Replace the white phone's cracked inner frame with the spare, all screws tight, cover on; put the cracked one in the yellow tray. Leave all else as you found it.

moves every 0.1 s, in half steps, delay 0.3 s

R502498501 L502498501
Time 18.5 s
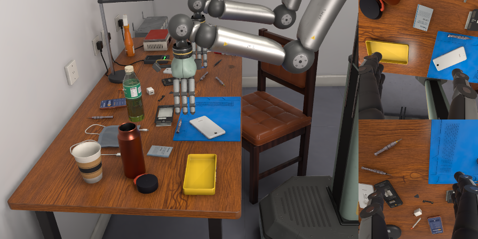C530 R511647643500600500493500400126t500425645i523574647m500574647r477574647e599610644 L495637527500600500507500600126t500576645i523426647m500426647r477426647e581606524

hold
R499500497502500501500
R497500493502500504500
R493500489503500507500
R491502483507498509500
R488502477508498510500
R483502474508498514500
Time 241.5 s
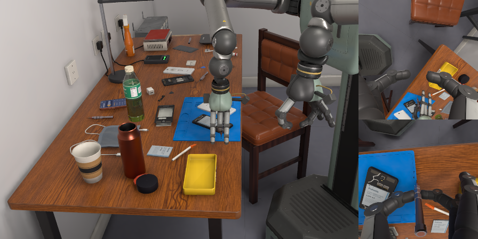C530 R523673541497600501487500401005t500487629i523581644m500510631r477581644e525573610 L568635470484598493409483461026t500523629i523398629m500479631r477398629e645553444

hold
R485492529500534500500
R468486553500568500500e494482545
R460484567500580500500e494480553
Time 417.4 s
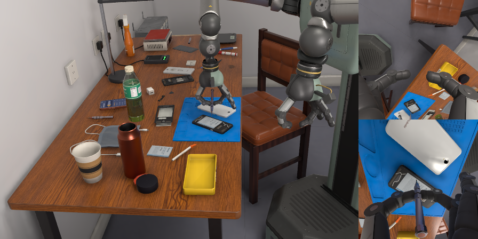C530 R518672580499600496596500471005t500487629i523581644m500510631r477581644e525575651 L568635470484598493409483461026t500523629i523398629m500479631r477398629e645553444

R498500499500620500500e498490480
R497498501500620500500
R498498503500618500500e499494483
R498498503500618500500e499488486
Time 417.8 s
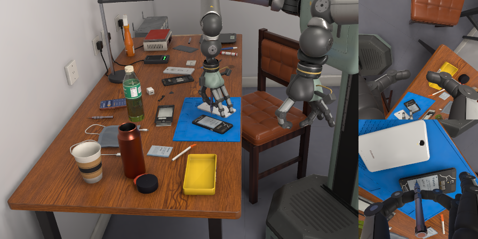C530 R518672579496600498548500412005t500487629i523581644m500510631r477581644e525573649 L568635470484598493409483461026t500523629i523398629m500479631r477398629e645553444

R498496503500618500500e498496487
R499498506500618500500e500492488
R500500504500618500500
R500498504500610500500e499506495
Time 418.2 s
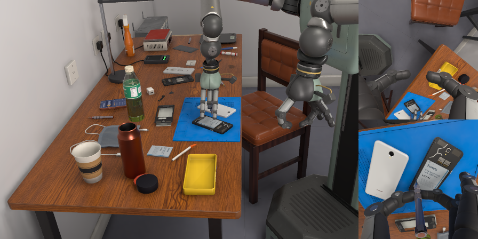C530 R517672580496600502451500413005t500487629i523581644m500510631r477581644e525572646 L568635470484598493409482461026t500523629i523398629m500479631r477398629e645553444

R500500504500570500500
R501498503499524502500
hold
hold
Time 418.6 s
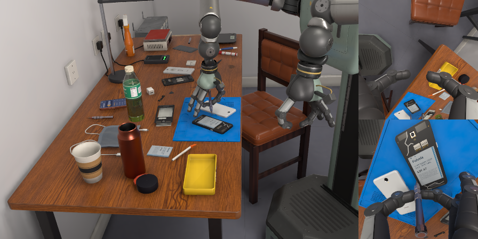C530 R516672581499600504406500466005t500487629i523581644m500510631r477581644e524572645 L568635470484598493409483461026t500523629i523398629m500479631r477398629e645553444

R502508501
R502514501
R502510501
R502502501500492500500
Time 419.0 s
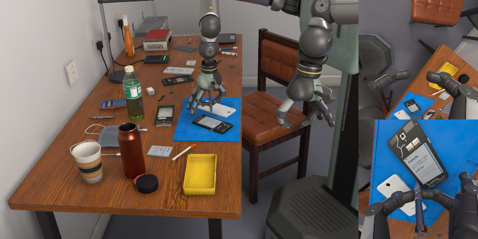C530 R516672581498600503405499470005t500487629i523581644m500510631r477581644e524572646 L568635470484598493409482461026t500523629i523398629m500479631r477398629e645553444

R503502499501450498500
R504502498500406500500e502486489
R504502498500384500500
R504502500500378500500
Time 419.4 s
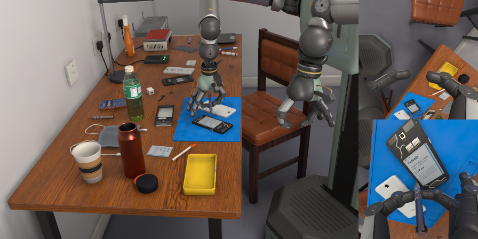C530 R516674581498600503410500456005t500487629i523581644m500510631r477581644e524573645 L568635470484598493409482461026t500523629i523398629m500479631r477398629e645553444

R504502500500380500500e503486502
R504502500500382500500
R506502501500380500500
R505502503500380500500e504488505
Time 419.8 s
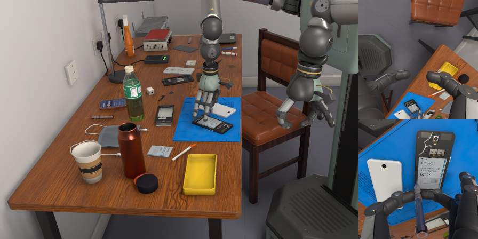C530 R517674580496600501466500406005t500487629i523581644m500510631r477581644e525569645 L568635470484598493409482461026t500523629i523398629m500479631r477398629e645553444

R505502503500382500500
R507502504500380500500e505482499
R506502506500380500500e505482499
R504502505501380498500e504484498
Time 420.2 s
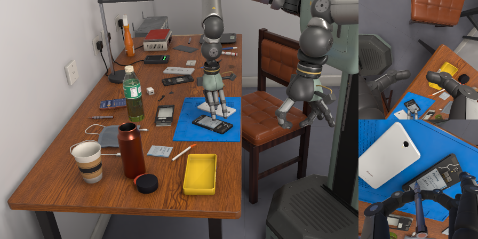C530 R518674580496600498551500414005t500487629i523581644m500510631r477581644e526566646 L568635470484598493409483461026t500523629i523398629m500479631r477398629e645553444

R503502507499380497500e501502503
R503502507498380499500
R500502507500380500500e496514507
R500502507500380500500
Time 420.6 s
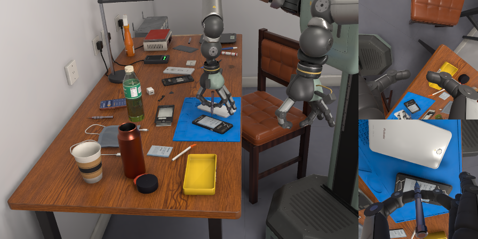C530 R519674580499600496599501486005t500487629i523581644m500510631r477581644e527563646 L568635470484598493409482461026t500523629i523398629m500479631r477398629e645553444

R500502504500380500500e495514497
R500502504500380500500
R499502506500382500500e495514497
R498502503500380500500
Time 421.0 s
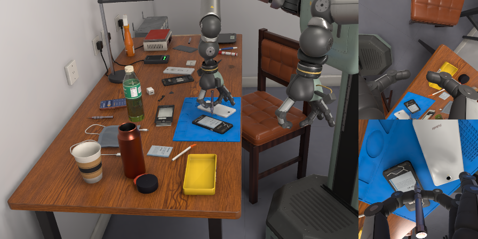C530 R518674581502600497573500569005t500487629i523581644m500510631r477581644e527565647 L568635470484598493409482461026t500523629i523398629m500479631r477398629e645553444

R498502503501380498500e494510490
R497502501501380498500
R497502501500380500500
R497502501500380500500
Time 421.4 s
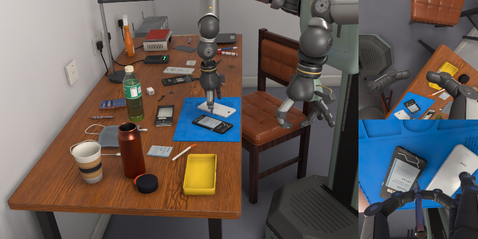C530 R518674582503600501482500598005t500487629i523581644m500510631r477581644e526566645 L568635470484598493409482461026t500523629i523398629m500479631r477398629e645553444

R500502500500380500500
R498502499498388499500
R500502500500428500500
R501502503500474500500
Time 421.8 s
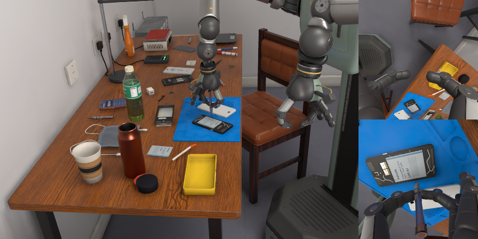C530 R517674581502600504418499557005t500487629i523581644m500510631r477581644e526563641 L568635470484598493409482461026t500523629i523398629m500479631r477398629e645553444

hold
hold
R502494501
R502486501500510500500
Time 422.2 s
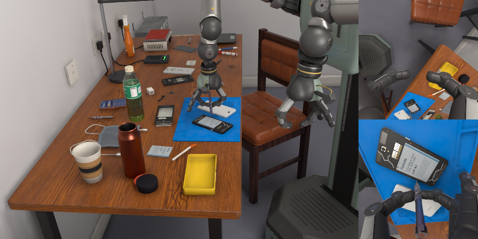C530 R517674581500600504402499517005t500487629i523581644m500510631r477581644e527561640 L568635470484598493409482461026t500523629i523398629m500479631r477398629e645553444

R501486503500550500500
R502492504500594500500
R504498505500614500500e490540524
R507500504500620500500
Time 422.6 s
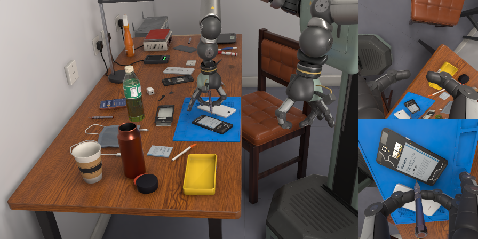C530 R517672581501600504406500533005t500487629i523581644m500510631r477581644e527562642 L568635470484598493409483461026t500523629i523398629m500479631r477398629e645553444

R505500503500620500500
R506500501500618500500e499516513
R507498500500618500500
R505498499502618501500e499512513
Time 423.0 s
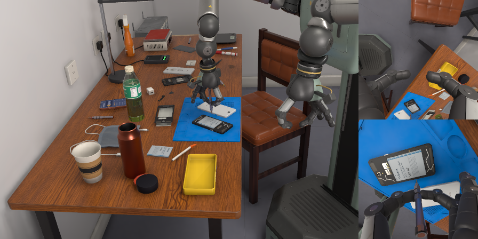C530 R517672582504600502455500589005t500487629i523581644m500510631r477581644e525569647 L568635470484598493409482461026t500523629i523398629m500479631r477398629e645553444

R504500498502620501500
R504500498500618500500
R504498498500618500500e499514506
R504498498500618500500
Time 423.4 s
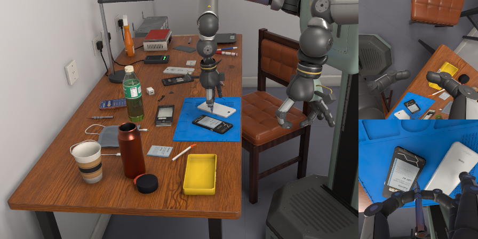C530 R518672581503600498551500586005t500487629i523581644m500510631r477581644e525572650 L568635470484598493409482461026t500523629i523398629m500479631r477398629e645553444

R502498497500618500500
R501500498500620500500e498512499
R499498497502618501500e497500493
R499498497502618501500e497494489
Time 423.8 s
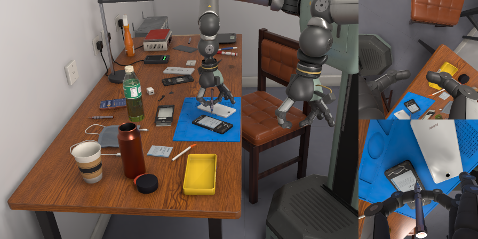C530 R519672580501600496599500515005t500487629i523581644m500510631r477581644e525576652 L568635470484598493409482461026t500523629i523398629m500479631r477398629e645553444

R499498497500620500500e499484486
R498498499500618500500
R497498501500618500500e499488483
R496500502500620500500e499488478
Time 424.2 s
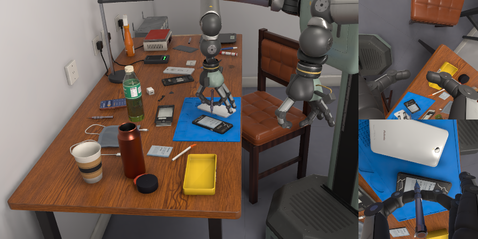C530 R518672580497600497581500441005t500487629i523581644m500510631r477581644e525574650 L568635470484598493409482461026t500523629i523398629m500479631r477398629e645553444

R496498502501620503500
R498498503500620500500e500492481
R498498503500618500500
R498498503499620502500e498502492
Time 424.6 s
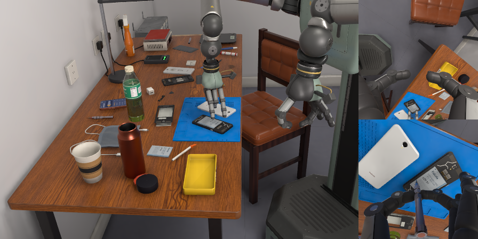C530 R517672580496600500505500400005t500487629i523581644m500510631r477581644e525573647 L568635470484598493409482461026t500523629i523398629m500479631r477398629e645553444

R501500505500620500500
R500498504500612500500e501490491
R501500505500570500500
hold
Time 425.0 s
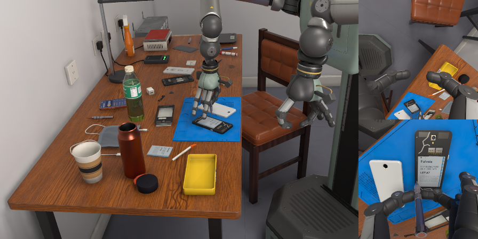C530 R516672580497600503425500433005t500487629i523581644m500510631r477581644e524573646 L568635470484598493409482461026t500523629i523398629m500479631r477398629e645553444

hold
R502498501
R502500501
R502508501
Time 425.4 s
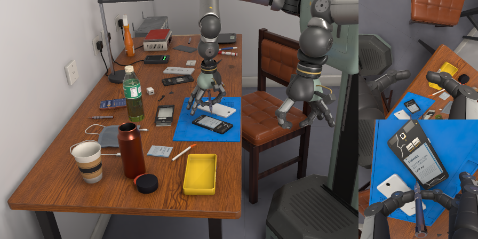C530 R516672581499600504405500470005t500487629i523581644m500510631r477581644e525571645 L568635470484598493409482461026t500523629i523398629m500479631r477398629e645553444

R502514501
R502510501
R500502500500492500500
R500502500500452500500
R503502499500406500500e502484492
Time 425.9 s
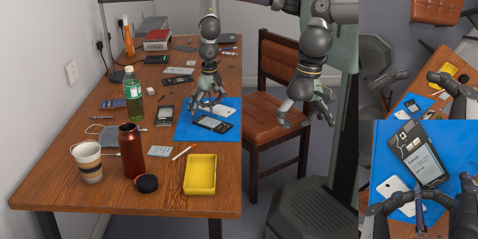C530 R517674581499600504405500469005t500487629i523581644m500510631r477581644e524572645 L568635470484598493409482461026t500523629i523398629m500479631r477398629e645553444

R504502498499384502500
R504502498499380502500
R503502499500380500500e503486502
R504502500501380498500
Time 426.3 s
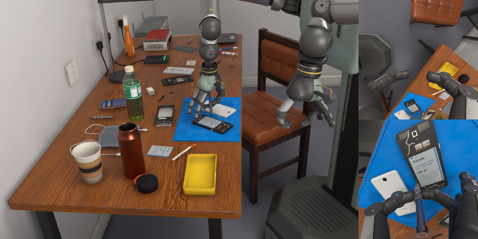C530 R517674580497600503429500430005t500487629i523581644m500510631r477581644e525569644 L568635470484598493409482461026t500523629i523398629m500479631r477398629e645553444

R506502501500380500500e504484500
R505502503498380499500
R505502503500380500500e505484503
R505502503500382500500
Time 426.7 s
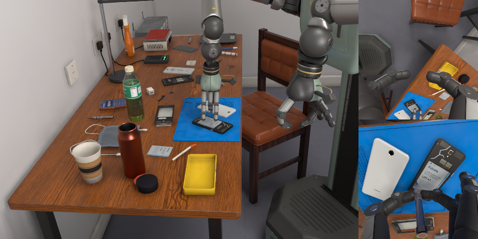C530 R517674579496600500510500400005t500487629i523581644m500510631r477581644e526566644 L568635470484598493409483461026t500523629i523398629m500479631r477398629e645553444

R504502505500380500500
R504502505498380499500e500504507
R503502507498380499500
R501502505500382500500e498506503
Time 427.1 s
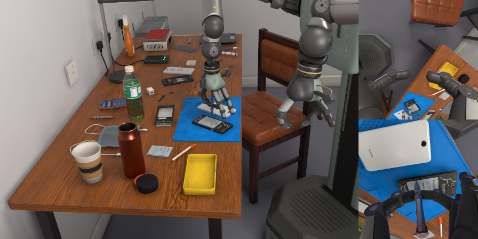C530 R518674580497600497583501445005t500487629i523581644m500510631r477581644e527563645 L568635470484598493409482461026t500523629i523398629m500479631r477398629e645553444

R501502505500380500500
R501502505500378500500e496512500
R500502504500380500500
R500502504500380500500e494518499
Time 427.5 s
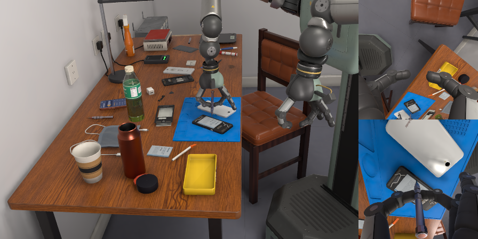C530 R519674580501600496595500530005t500487629i523581644m500510631r477581644e527563646 L568635470484598493409482461026t500523629i523398629m500479631r477398629e645553444

R498502503498380499500
R498502503498382499500e495516492
R498502503500380500500
R496502502500378500500
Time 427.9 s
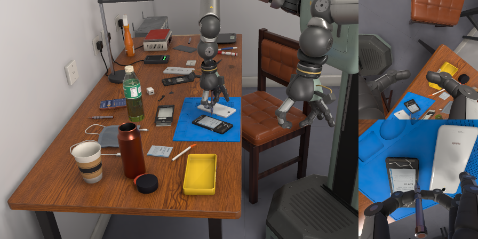C530 R518674581503600499536500593005t500487629i523581644m500510631r477581644e526565646 L568635470484598493409483461026t500523629i523398629m500479631r477398629e645553444

R497502501500380500500e497504486
R498502499500378500500
R498502499500380500500
R498502499500390500500
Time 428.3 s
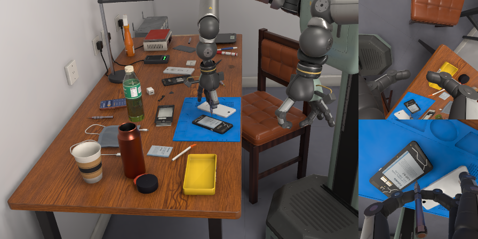C530 R517674581503600502441500581005t500487629i523581644m500510631r477581644e526566644 L568635470484598493409482461026t500523629i523398629m500479631r477398629e645553444

R500502500500428500500
hold
hold
hold
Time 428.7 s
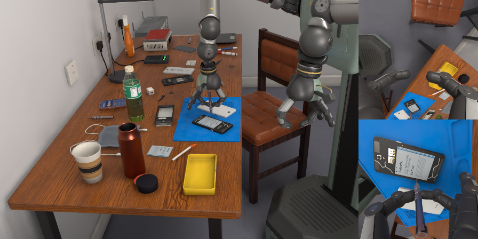C530 R517674581500600504402499520005t500487629i523581644m500510631r477581644e526563641 L568635470484598493409482461026t500523629i523398629m500479631r477398629e645553444

R502494501
R502486501500508500500
R502486504500550500500
R504494505500594500500
